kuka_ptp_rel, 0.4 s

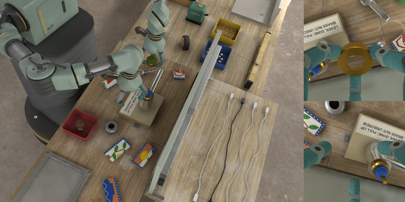R joints 104 20 -93 77 -117 116 109, 566 -95 203, 0 0 -100, 0 100 0, 71, tips 0 -43 147, 38 22 146, -38 22 146. L joints 106 23 -94 85 -113 114 136, 537 106 210, -1 0 -100, -39 92 0, 43, tips 0 31 146, 25 -13 146, -27 -13 145. Torso joints 308. Base. Camera 922 -616 1201, -23 47 -85, 82 56 9

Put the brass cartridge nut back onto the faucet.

R: PTP_REL {A1 -6.40, A2 9.32, A3 -0.34, A4 10.48, A5 -2.84, A6 -5.75, A7 3.88}
R: GRIP(71.9)
L: PTP_REL {A1 -1.21, A2 -14.36, A3 -0.78, A4 -21.08, A5 -0.58, A6 0.48, A7 2.75}
L: GRIP(28.0)
